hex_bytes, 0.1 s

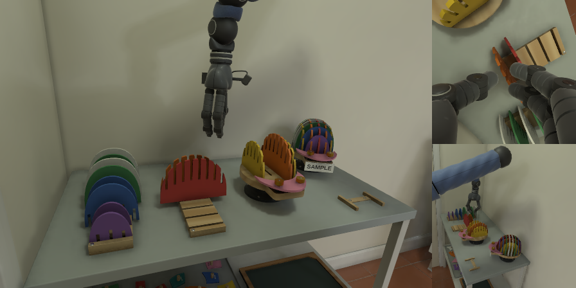R 11 197 722, -1 100 -6, -28 -6 -96, 14, tips 0 -19 176, 15 17 178, -15 17 178. Camera 1216, 2 32 95, 100 -5 0

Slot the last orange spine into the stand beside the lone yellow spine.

72083A87780181B622E85800800800800800800800800800
